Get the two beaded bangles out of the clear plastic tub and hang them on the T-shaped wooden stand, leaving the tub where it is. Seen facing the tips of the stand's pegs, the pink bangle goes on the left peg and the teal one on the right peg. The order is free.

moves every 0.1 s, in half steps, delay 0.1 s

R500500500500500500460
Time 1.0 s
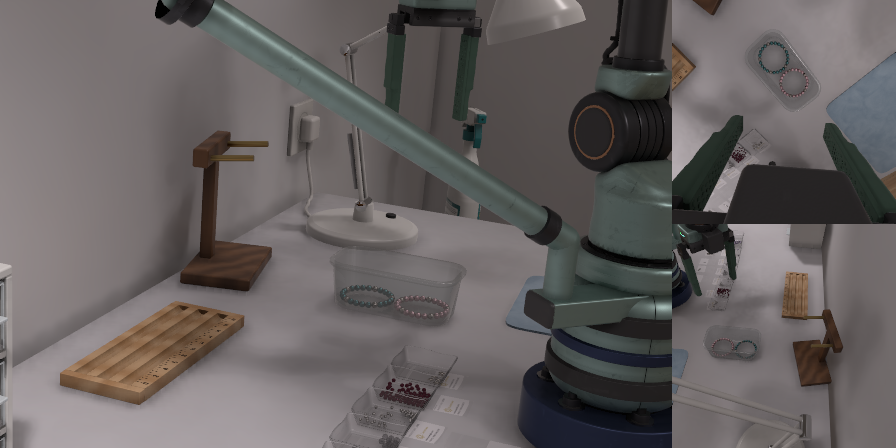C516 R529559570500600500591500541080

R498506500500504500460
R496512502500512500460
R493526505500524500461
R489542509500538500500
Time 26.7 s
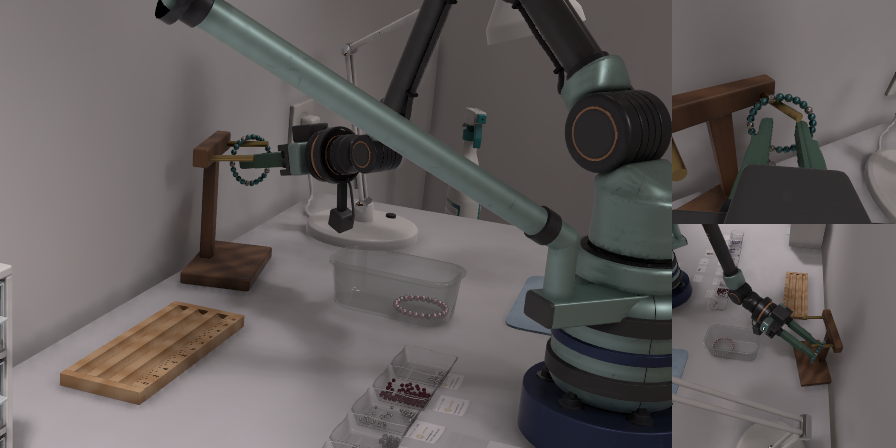C516 R478585613437526573576500565022

hold
hold
hold
R509500489494502499500
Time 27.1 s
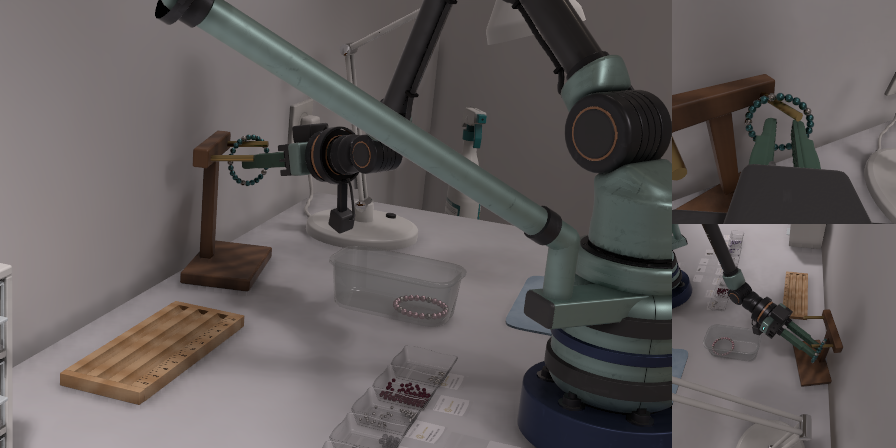C516 R478585613437526573576500565015

R521500475484502498500
R537500459471506497500
R554502445462510499500
R560506446454516502500
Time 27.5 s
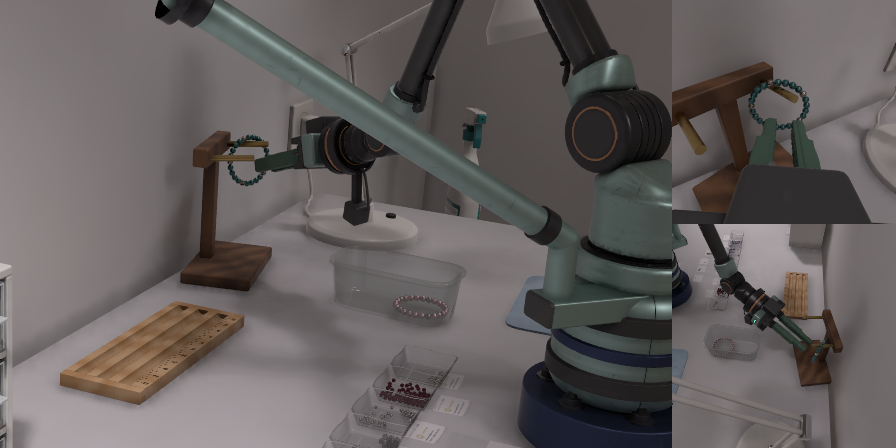C516 R484585606440539570578509562015

R561508456450524504500
R560510463448528506500
R558512467450532506500
R557510469452534506500
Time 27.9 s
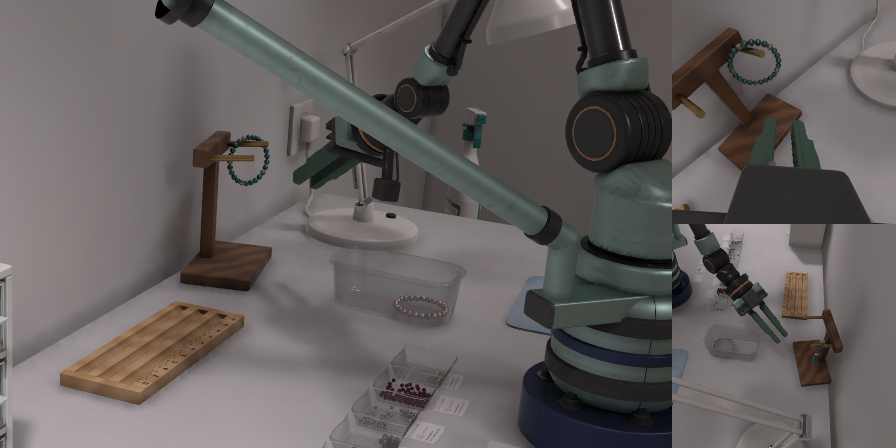C516 R497587596451562561587531538015

R557510469454536503500
R557510469456538503500
R557510469458540501500
R557510469460542501500
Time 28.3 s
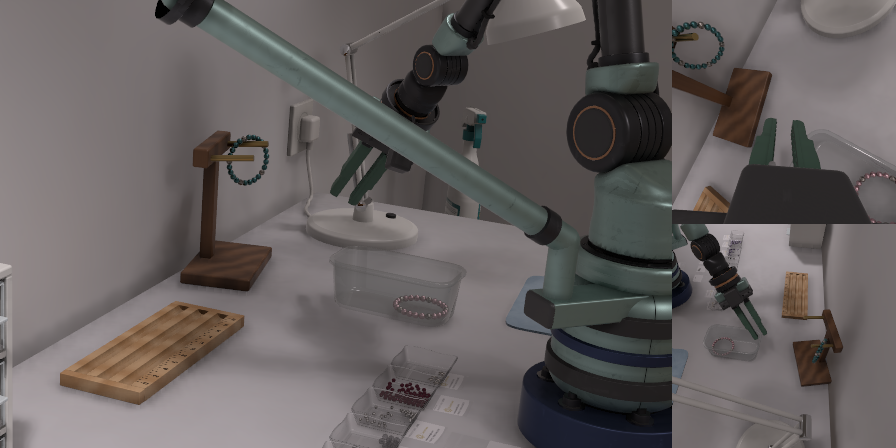C516 R510589589465580549591541500015

R555510469462544499500
R555510469461544497500
R553512471463544496500
R549516470465544494500
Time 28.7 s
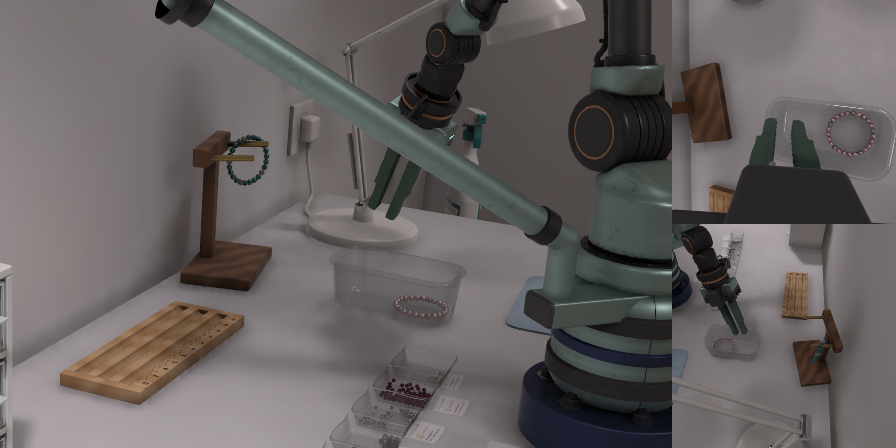C516 R522591582479592532585533458015

R547520468465544492500
R541530469464542488500
R535534470466538486500
R523530477474528487500
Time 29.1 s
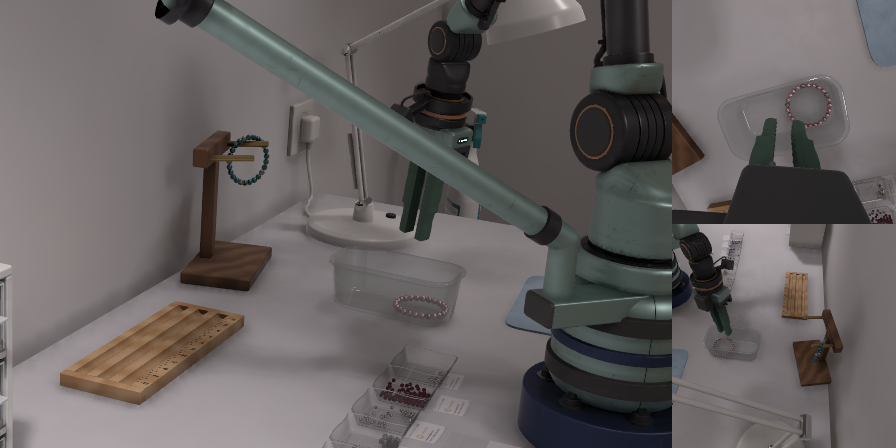C516 R531596575494599511567512427015

R514520486483516492500
R507510491491508495500
hold
hold
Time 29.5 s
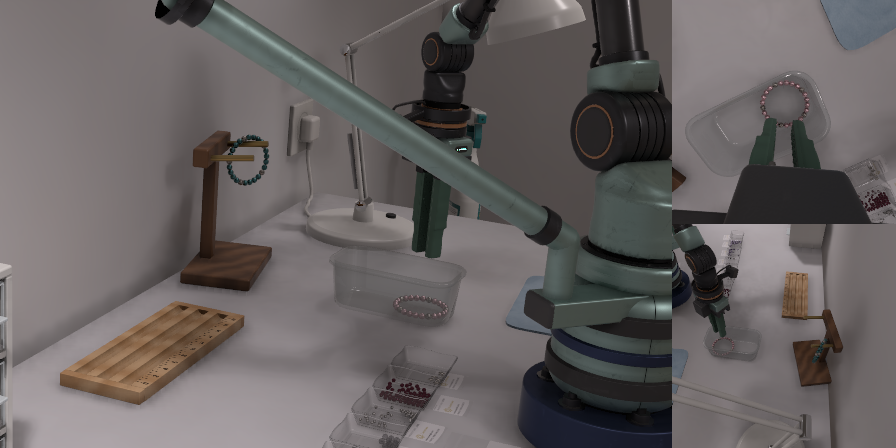C516 R534600572500600500558500419015

hold
R500516500
R500534500
R500556500
R500572500
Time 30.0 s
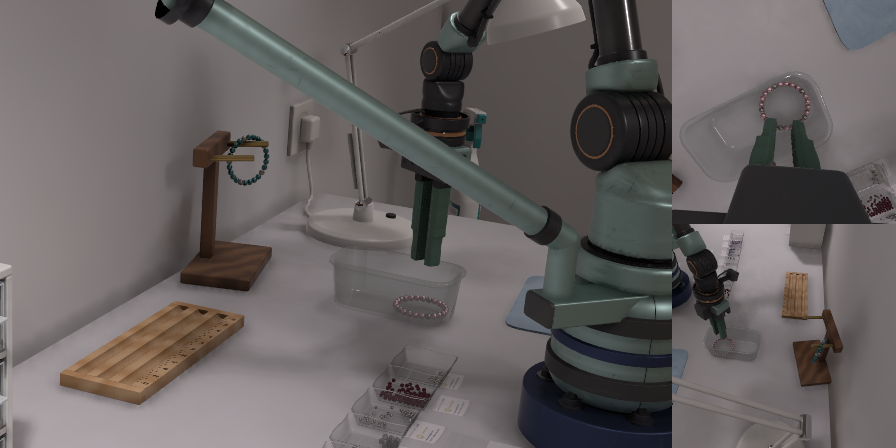C516 R534604572500600500558500419015

R500562500
R500544500
R500530500
R500520500
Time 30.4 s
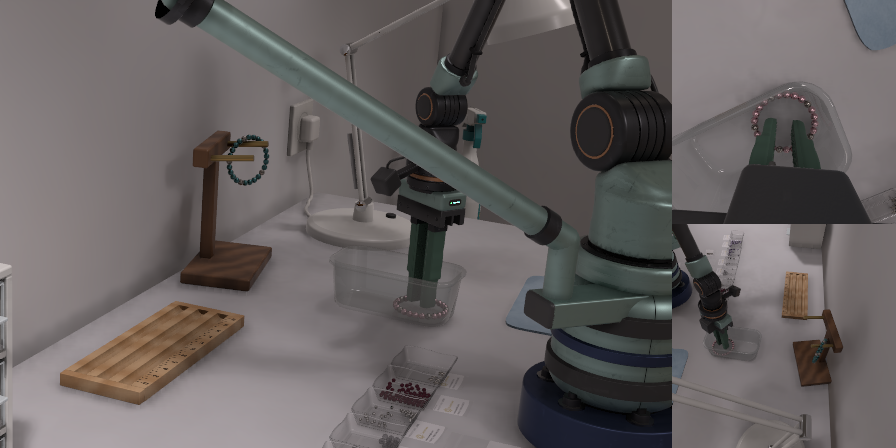C516 R534617572500600500558500419015

R500510500
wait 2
R500502500500500500540
hold
R500508500
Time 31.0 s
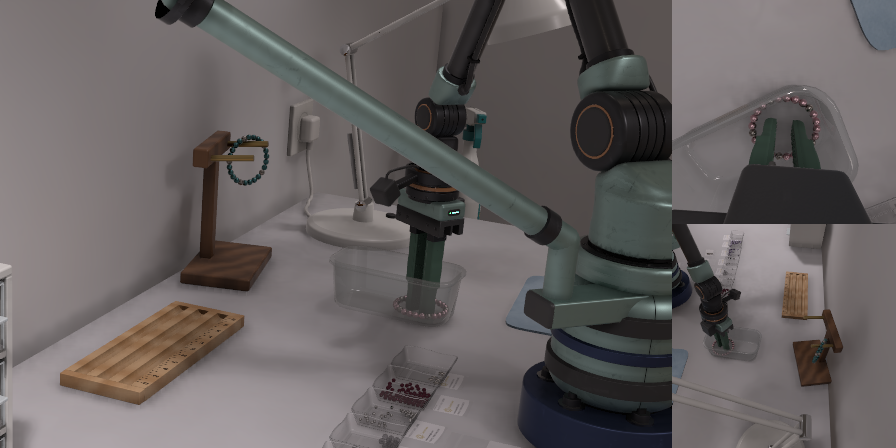C516 R534619572500600500558500419015

R500514500498500498500
R502518498494502497500
R502518496491502495500
R503518496489502493500
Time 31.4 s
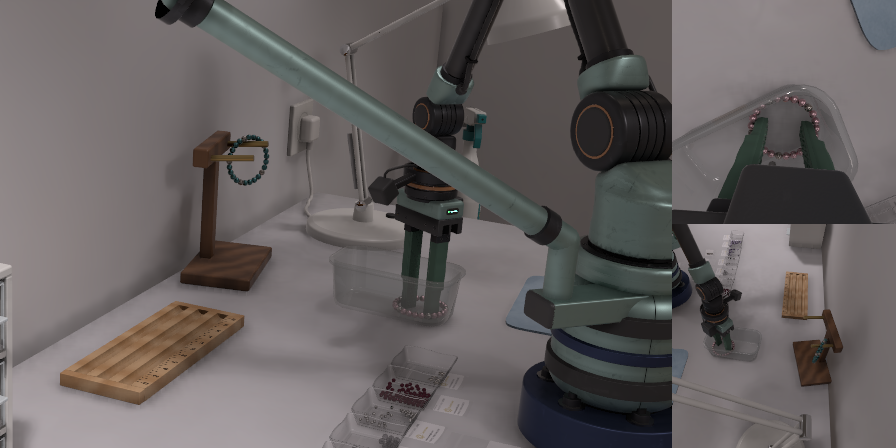C516 R534619572501600498558497419032

R505520493487502492500
R505520493487502493500
R505520491487502493500
R507520491487502493500
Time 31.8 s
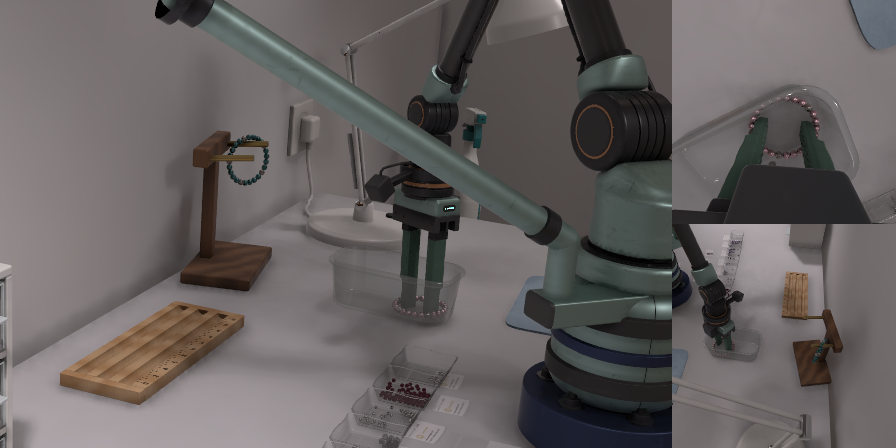C516 R534619572503600494558493418032

R507520491487502492500
R507518489487504492500
R507518489487504492500
R509518489485502492500
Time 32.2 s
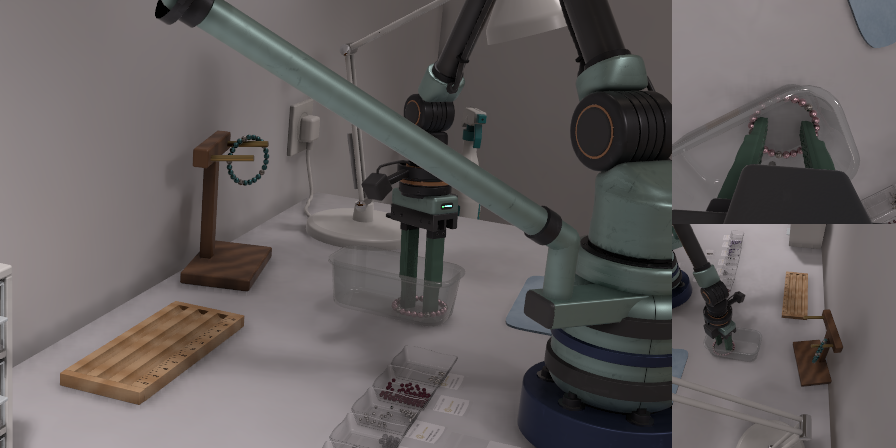C516 R534619572505600492557490418032

R509518489485502492500
R509518489485502492500
R509518489485504490500
R509518489483504490500
